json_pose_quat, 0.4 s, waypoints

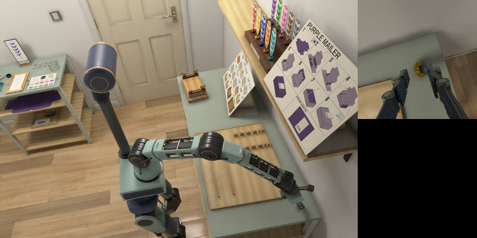R 731 -249 66, 42 0 -91, -3 -100 -1, 37. Base. Camera 220 -791 1399, 1 68 -73, 98 -14 -12
{"arm": {"position": [0.731, -0.249, 0.066], "rotation": [0.003, -0.977, 0.014, -0.214], "gripper": 0.037}, "base": [0.000, 0.000, 0.000]}

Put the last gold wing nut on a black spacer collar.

{"arm": {"position": [0.742, -0.249, 0.026], "rotation": [-0.006, -0.975, 0.027, -0.220]}}
